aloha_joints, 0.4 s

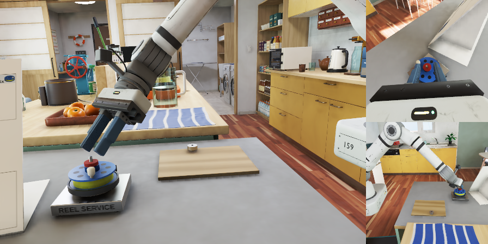R joints 11 43 93 -104 -36 -113, 758 -8 102, 56 47 -68, 64 -77 0, 33. Torso joints 478. Base. Camera 685 479 255, -19 -95 -24, -98 20 -5
[0.195, 0.750, 1.627, -1.810, -0.630, -1.980, 0.30, 0.478, 0.000, 0.000, 0.000]

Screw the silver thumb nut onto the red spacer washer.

[0.181, 0.591, 1.918, -1.322, -0.280, -2.148, 0.45, 0.478, 0.000, 0.000, 0.000]
